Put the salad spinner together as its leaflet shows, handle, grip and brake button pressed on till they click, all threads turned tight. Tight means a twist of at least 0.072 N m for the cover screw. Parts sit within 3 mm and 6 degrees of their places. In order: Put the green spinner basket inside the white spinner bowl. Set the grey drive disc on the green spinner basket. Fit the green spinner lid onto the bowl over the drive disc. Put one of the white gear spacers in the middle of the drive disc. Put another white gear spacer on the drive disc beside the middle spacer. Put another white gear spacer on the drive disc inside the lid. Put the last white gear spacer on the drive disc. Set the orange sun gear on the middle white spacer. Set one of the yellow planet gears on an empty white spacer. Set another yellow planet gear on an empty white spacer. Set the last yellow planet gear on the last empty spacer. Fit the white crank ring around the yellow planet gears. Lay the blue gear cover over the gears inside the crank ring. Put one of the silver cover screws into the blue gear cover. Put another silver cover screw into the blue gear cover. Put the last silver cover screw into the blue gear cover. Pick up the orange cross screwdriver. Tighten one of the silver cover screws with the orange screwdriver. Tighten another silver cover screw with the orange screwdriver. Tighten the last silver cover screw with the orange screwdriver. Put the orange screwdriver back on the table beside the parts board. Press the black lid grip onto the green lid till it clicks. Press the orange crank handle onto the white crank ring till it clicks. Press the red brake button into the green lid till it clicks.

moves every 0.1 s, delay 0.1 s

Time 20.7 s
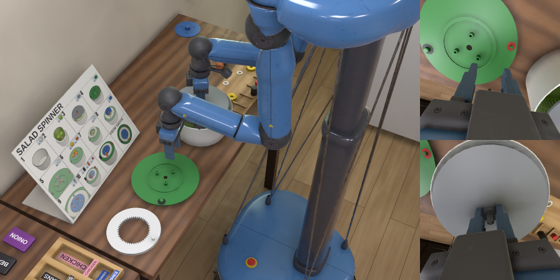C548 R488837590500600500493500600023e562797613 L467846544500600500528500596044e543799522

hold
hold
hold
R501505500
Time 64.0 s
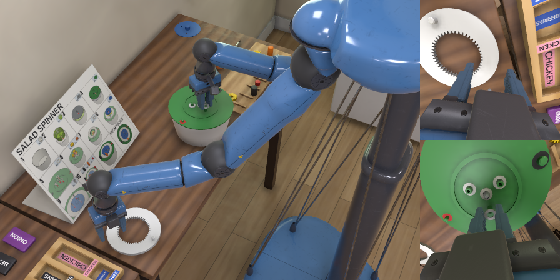C548 R492834584500600500586500551021e571792585 L426856473500600500414500448056e504783483

hold
R500501500
R499504500
R499510500
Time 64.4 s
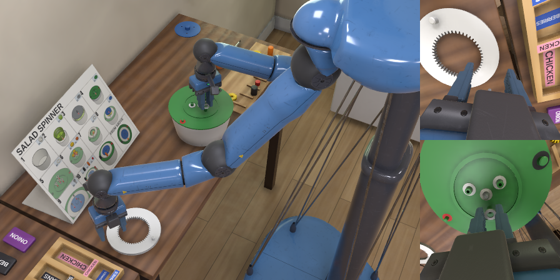C548 R492835584500600500586500551021e571792585 L426856473500600500414500448056e504783483

R500514500
R501511500
hold
hold
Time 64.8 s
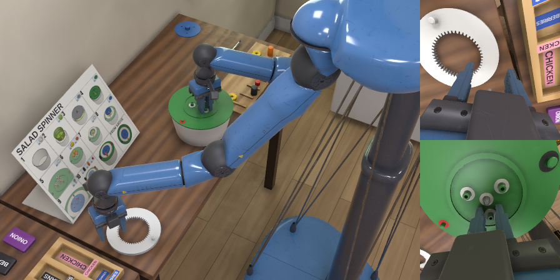C548 R492839584500600500586500551021e571792585 L426856473500600500414500448056e504783483

hold
hold
R500499500500500500510
R500499500500500500506
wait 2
R500499500
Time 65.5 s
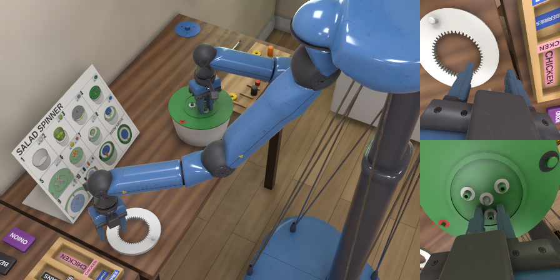C548 R492839584500600500586500551031e571792585 L426856473500600500414500448056e504783483

R500491500
R501482502500501500511
R506477508500503500500
R514478517500507501500
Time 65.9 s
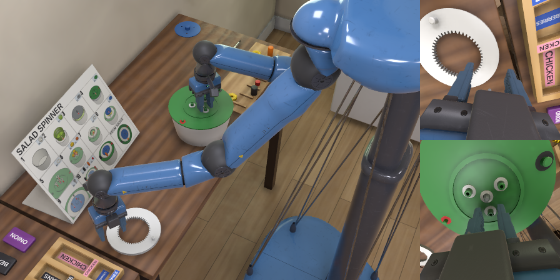C548 R493833585500600500586500550027e571792585 L426856473500600500414500448056e504783483

R523486529500512502500
R531496540500516503500
R536504546500518502500
R537509547500519500500
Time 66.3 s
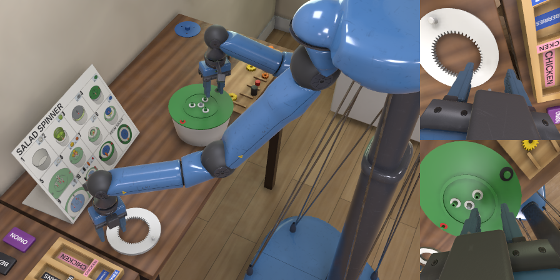C548 R503829599496600500595504532038e582796589 L426856473500600500414500448056e504783483

R537512546500519498500
R537514545500518496500
R536515545500518497500
R535516546500518498500
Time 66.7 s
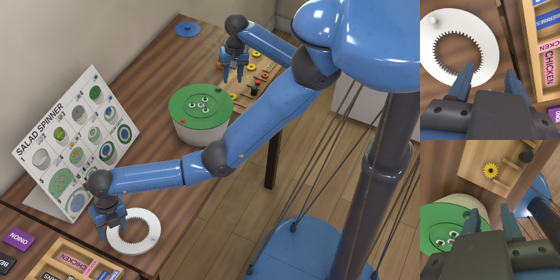C548 R519834620499600500600501505038e592798592 L426856473500600500414500448056e504783483

R536518546500518499500
R536519545501519500500
R536520545501519500500
R534521544501518499500
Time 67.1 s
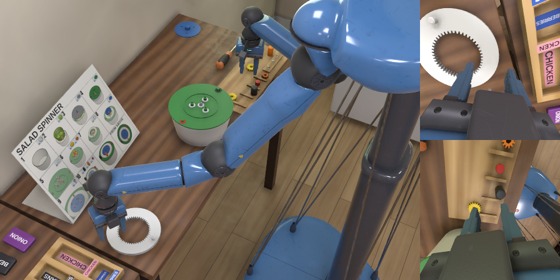C548 R533841637500600499598500480038e597799592 L426856473500600500414500448056e504783483

R532524542501516499500
R528526538501514500500
R520525527501511500500
R512521515501506500500
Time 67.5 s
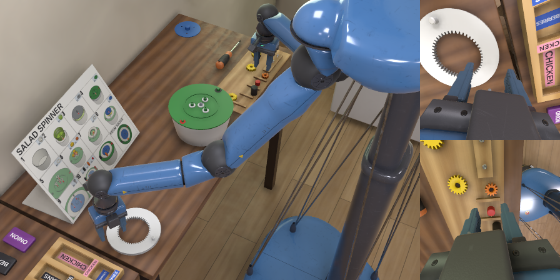C548 R548853657500600499589500455038e599798596 L426856473500600500414500448056e504783483

R505512507
R501504502500501500500
hold
hold
